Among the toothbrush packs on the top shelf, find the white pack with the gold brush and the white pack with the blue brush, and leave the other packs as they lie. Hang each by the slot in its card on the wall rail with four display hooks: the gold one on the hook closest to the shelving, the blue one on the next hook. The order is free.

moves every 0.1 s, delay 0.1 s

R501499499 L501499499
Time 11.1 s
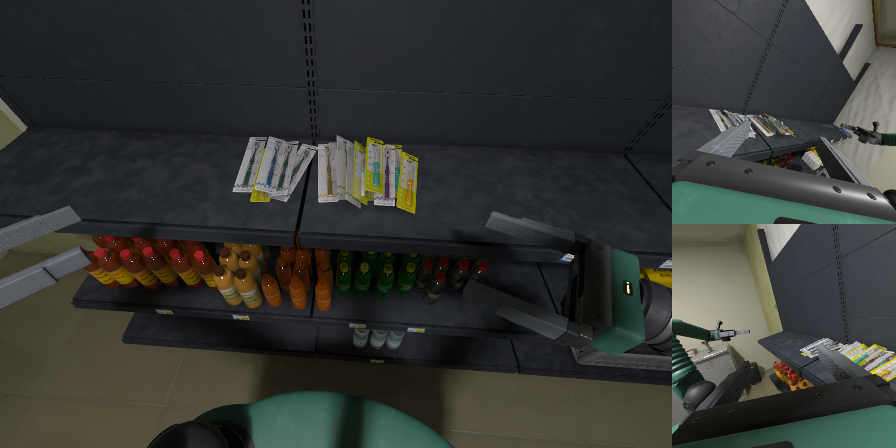C551 R544580302414507551551502586110e550544219 L415580311576507564564479426110e428548233 E510551

B501505502
B502517508
B503532516
L491502502 B505545522
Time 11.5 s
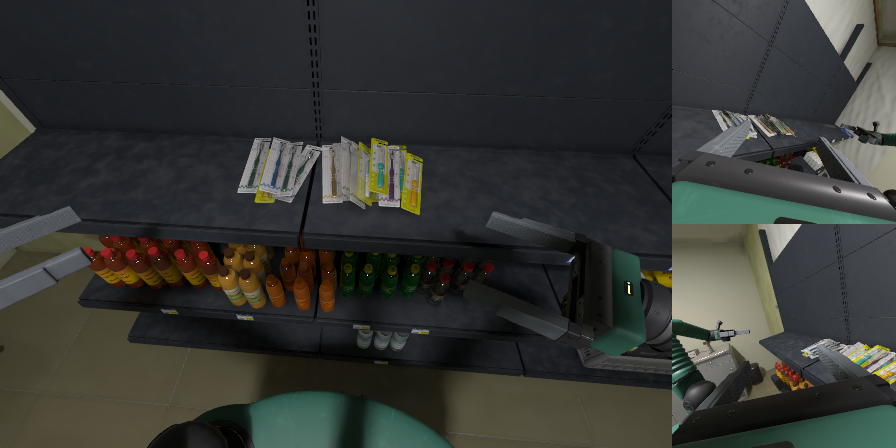C551 R544580302414506551551502586110e548544219 L414579311576508564565480426110e427548234 E510551

B505552525
R491498502 B505552525
B505546522
B504534517
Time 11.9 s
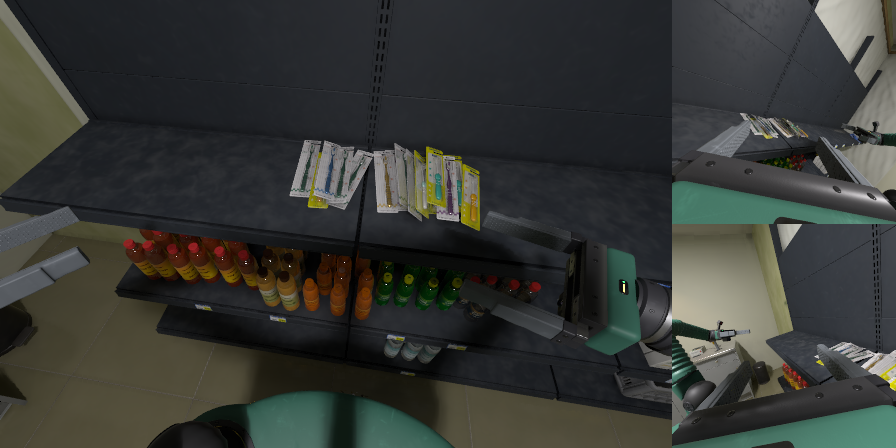C551 R544579302414508550551502586110e553544217 L415580311576507564564478426110e431549232 E511551

B502518510
hold
hold
hold
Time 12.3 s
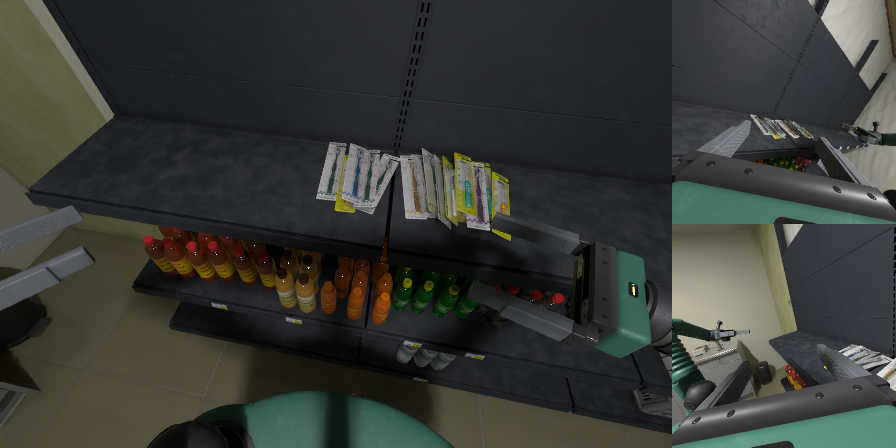C552 R547579302414507551551502586110e553544220 L417580310576507564564479426110e433548234 E511551

hold
hold
hold
hold
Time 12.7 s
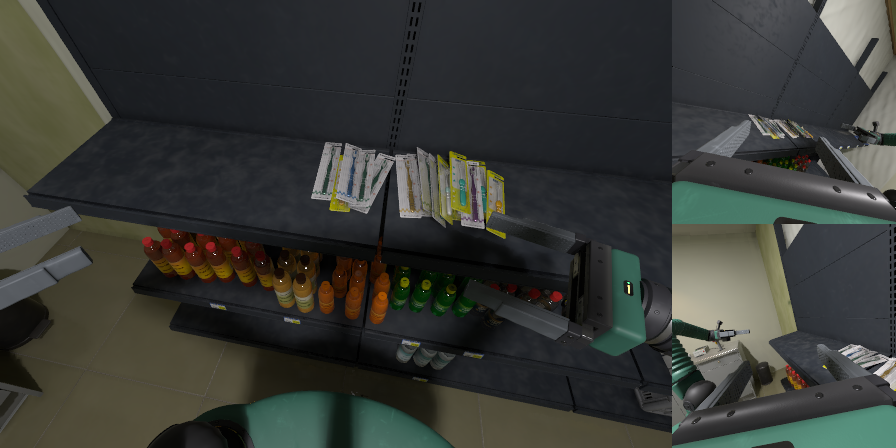C551 R544580302414507551551502586110e550544220 L415580311576507564564479426110e429548234 E510551

hold
hold
hold
hold
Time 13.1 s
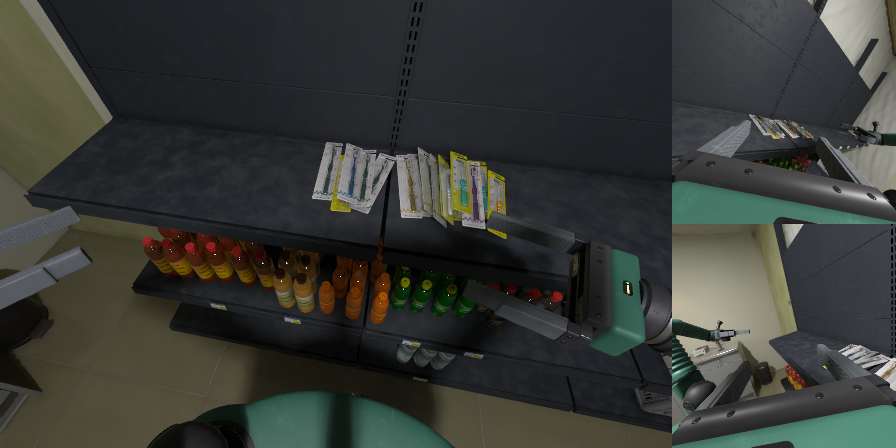C551 R544580302414507551551502586110e550544219 L415580311576507564564479426110e428548233 E510551

R500500502
R500503508499501498500
R501508517498503496500
R502513527497504494500
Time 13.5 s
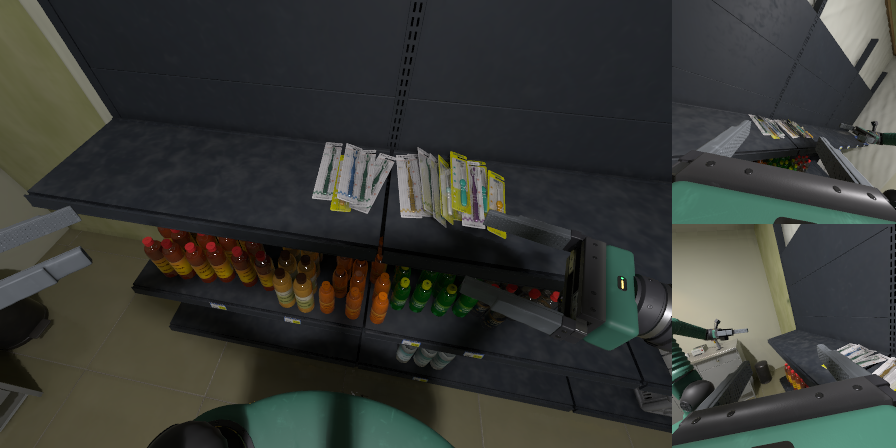C551 R544581305415509551552502586110e550544220 L415580311576507564564479426110e429548233 E510551

R502517536497505492500
R501521544497507490500
R500524551497508489500
R498526557497509488500
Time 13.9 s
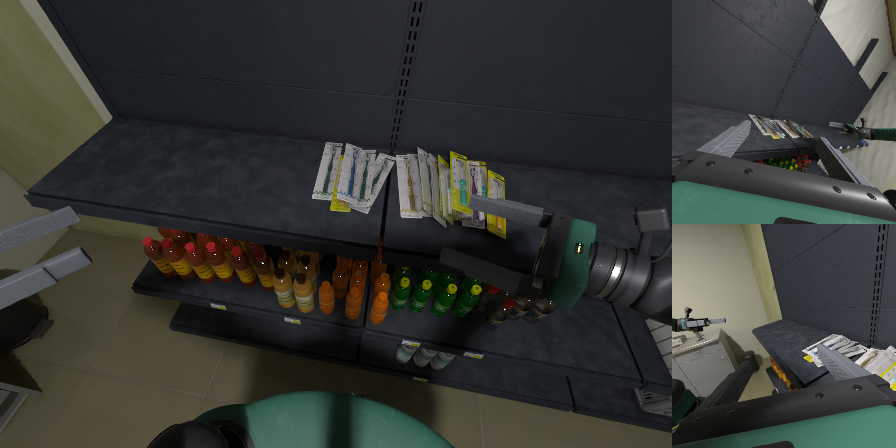C551 R544589321421522557558499582110e552543226 L415580311576507564564479426110e428548233 E510551

R496527562497510487500
R494527565498511487500
R491526567499512488500e504504528
R487523568501513489500e507505528
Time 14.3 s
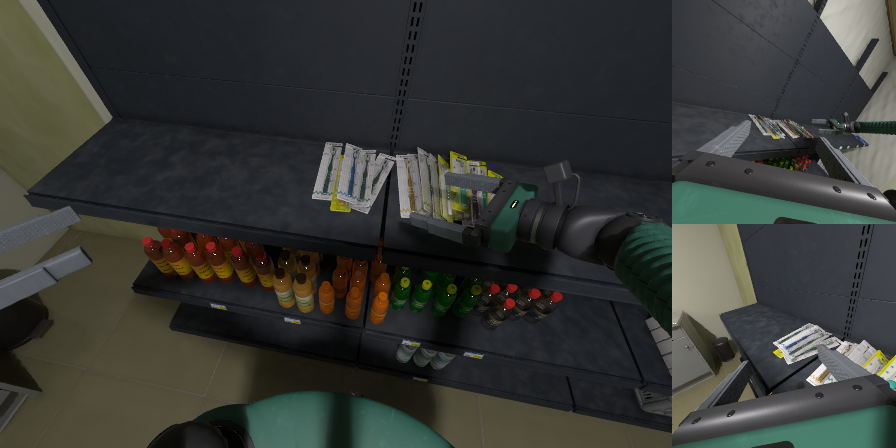C551 R541603352436539566568490573110e555545242 L415580311576507564564479426110e429548233 E510551

R484519567502514491500e507507528
R479516563502515493500e506509529
R476512558501516495500e506510529
R475507551501517498500e506511528
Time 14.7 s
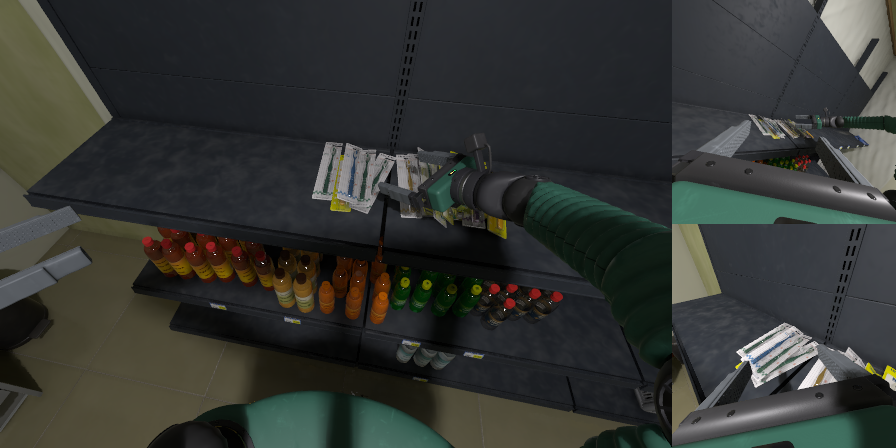C551 R534610376452544576578482560110e558547252 L415580311576507564564479426110e429548233 E510551

R474503544501518500500e507512528
R476501535499518502500e507514527
R479499527497518504500e508515525
R482496519495518506500e508516524
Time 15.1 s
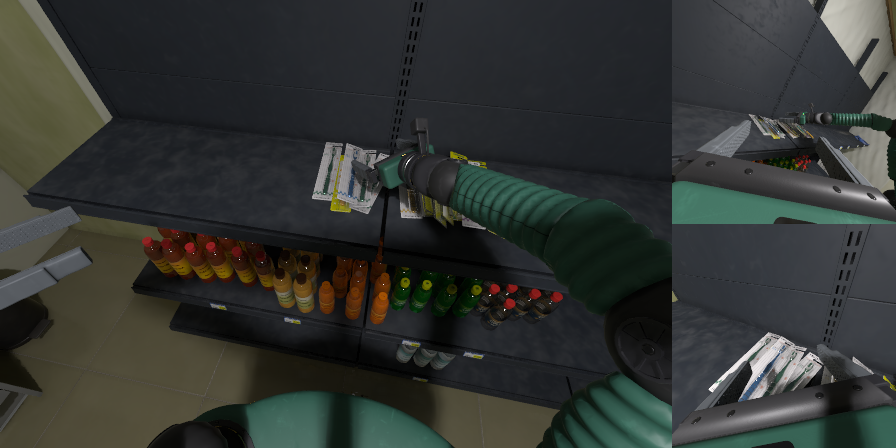C551 R523613394471545584590483540110e561553264 L415580311576507564564479426110e429548233 E510551

R487495511494518507500e507515522
R491497504492516507500e507515520
R493498498491515507500e506515518
R496500493490514507500e506515516
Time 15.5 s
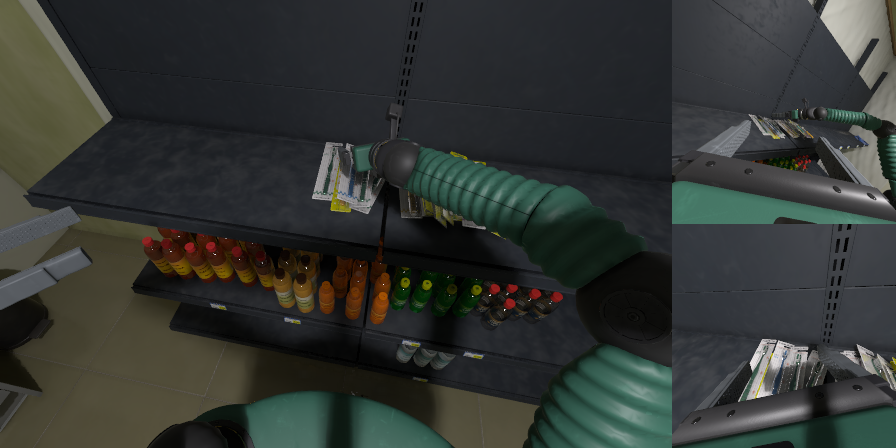C551 R518613399487552584598496518110e565560274 L415580310576507564564479426110e429548233 E510551

R498501489489512507500e506514514
R499502487489510506500e506513513
R500502487490508505500e505511511
R502501488492507504500e503509508
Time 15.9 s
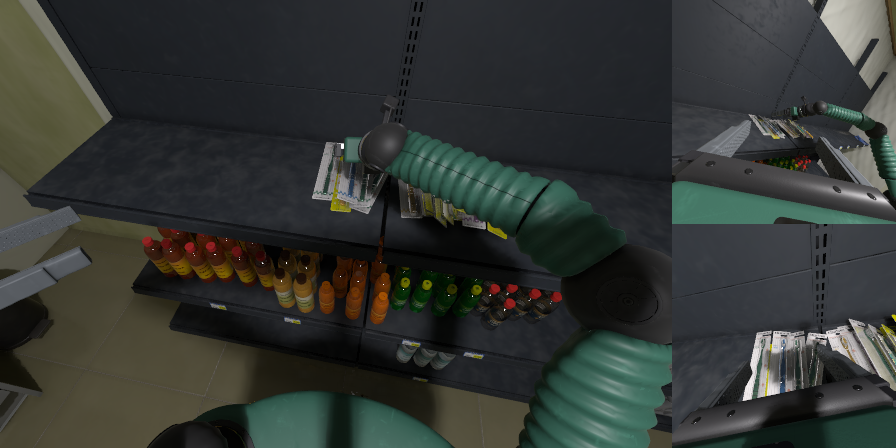C551 R516614394495564576600506500110e567565280 L415580310576507564564479426110e429548233 E510551

R502500490493505503500e502507506
R501500492495503502500e502506505
R501499495
R502499497499501501500
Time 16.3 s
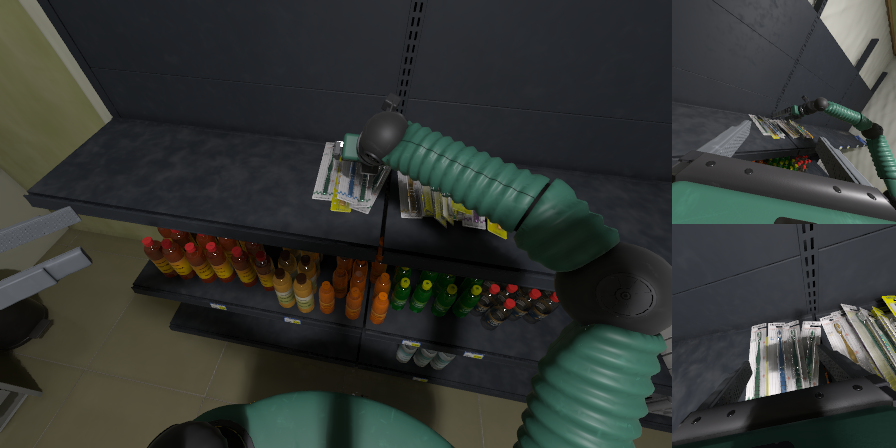C551 R516615391497571571599510493110e569568283 L415580310576507564564479426110e429548233 E510551

hold
R500498499500500500500
hold
R501499499500500500460 L501498499500500500460
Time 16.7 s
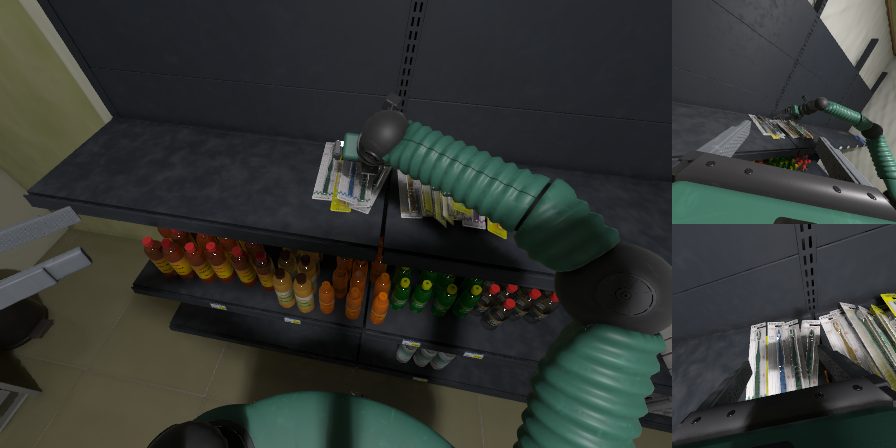C551 R516615391497571570599511493110e569569283 L415580310576507564564479426110e429548233 E510551

R501500500500500501460 L501498499500500500460
R501501501501501502460 L501499498500500500460
R500502503501502504460 L501499498500500500460
R499504505501502506460 L501498498500500500460
